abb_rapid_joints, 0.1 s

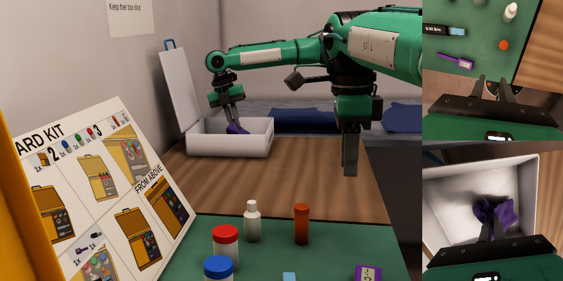R joints 91 27 -95 51 98 -100 110, 733 -286 897, -25 -1 -97, -97 -8 25, 8. L joints 110 71 -97 138 103 -93 73, 378 289 982, 0 0 -100, 10 -99 0, 35. Torso joints 559. Base. Camera 376 978 1223, 32 -91 -28, -95 -31 -6
T_ROB_R: MoveAbsJ [90.5,27.3,-94.5,51.4,98.2,-100.1,109.6], vmax, fine, tool0;
T_ROB_R: g_MoveTo 7.5;
T_ROB_L: MoveAbsJ [109.5,70.7,-96.5,138.1,102.8,-93.3,73.2], vmax, fine, tool0;
T_ROB_L: g_MoveTo 34.5;
Set_torso [558.8];
Set_base [0.0,0.0,0.0];

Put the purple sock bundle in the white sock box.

T_ROB_R: MoveAbsJ [88.0,21.3,-94.9,39.4,97.2,-100.5,103.5], vmax, fine, tool0;
T_ROB_R: g_MoveTo 30.7;
T_ROB_L: MoveAbsJ [109.5,70.8,-96.5,138.2,102.9,-93.2,73.2], vmax, fine, tool0;
Set_base [0.0,-0.1,0.0];
